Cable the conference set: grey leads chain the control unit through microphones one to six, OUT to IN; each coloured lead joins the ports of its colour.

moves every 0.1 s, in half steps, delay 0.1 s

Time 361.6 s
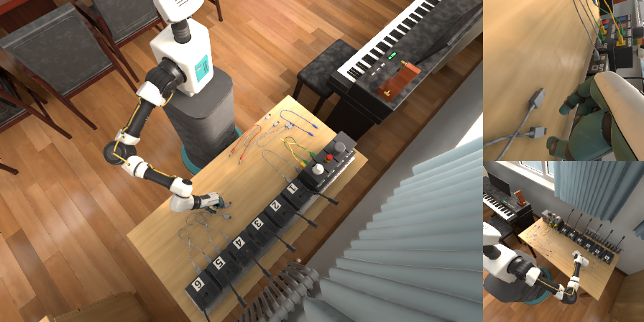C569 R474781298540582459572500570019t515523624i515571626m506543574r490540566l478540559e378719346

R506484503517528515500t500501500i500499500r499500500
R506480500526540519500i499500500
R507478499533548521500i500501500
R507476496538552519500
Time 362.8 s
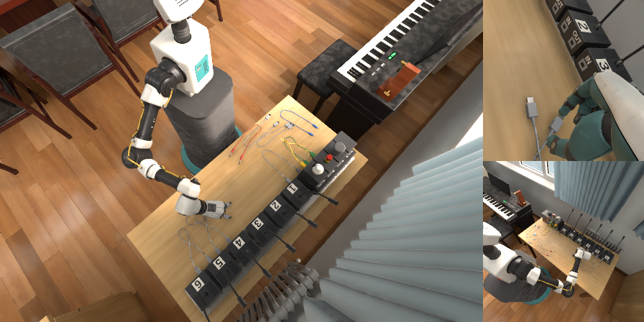C569 R475776298502599511599500488016t515525624i515569625m506543574r490540566l478540559e389731346

R496502498541554488500
R494506497539554485500
R494508497537552481500
R493512498536552477500
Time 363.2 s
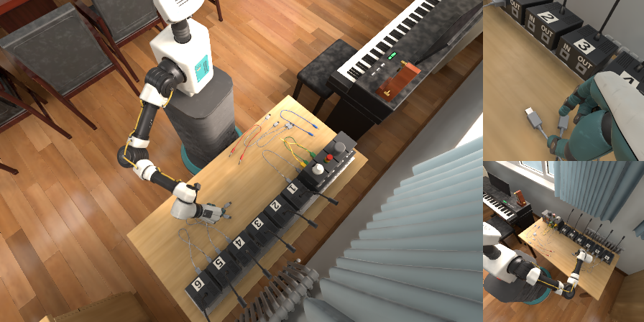C569 R474776298517592534589500455016t515525624i515569625m506543574r490540566l478540559e384727346

R492516500533552474500
R493520501530550474500
R493520501525544477500
R497520503519536479500
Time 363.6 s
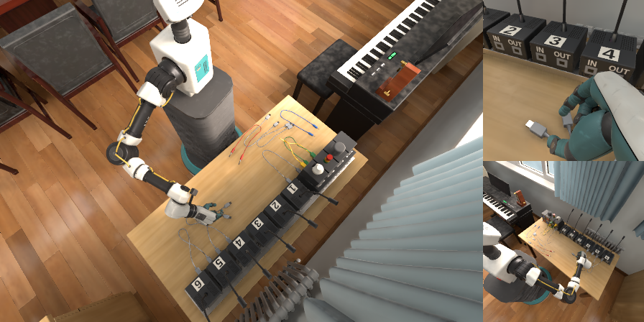C569 R474780298544579543570500428016t515525624i515569625m506543574r490540566l478540559e377720347

R497520503512524486500
R501520504506514492500
R500512503
R503504503
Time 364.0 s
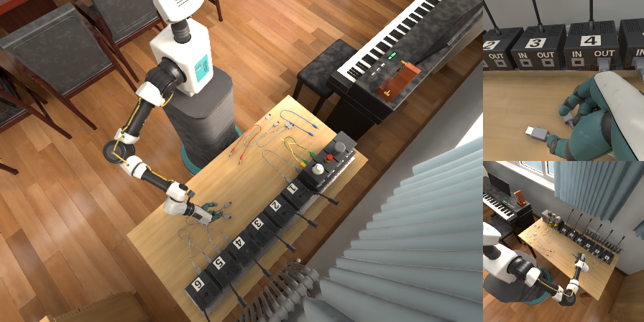C569 R474784298557571541558501419016t515525624i515569625m506543574r490540566l478540559e376723349

hold
hold
hold
R511504509
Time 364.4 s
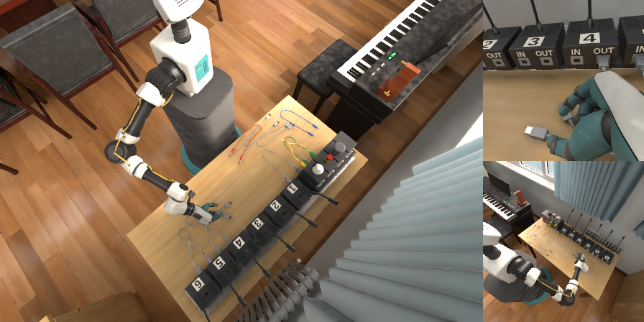C569 R474784298557571541558500419016t515525624i515569625m506543574r490540566l478540559e376723349

R521514516
R533528526501500499500
R539536529
R535540528
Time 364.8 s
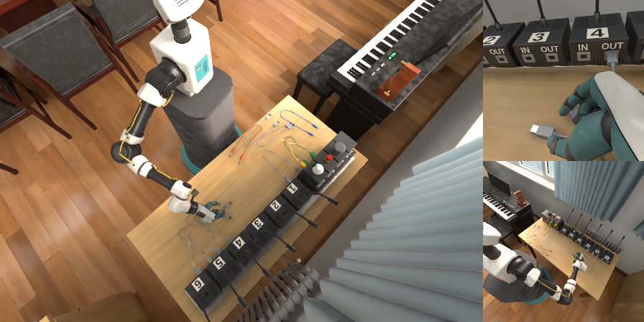C569 R479789301557571541558501419016t515525624i515569625m506543574r490540566l478540559e379735354

R525538520499502499500
R512528510
R504518504
R501508501
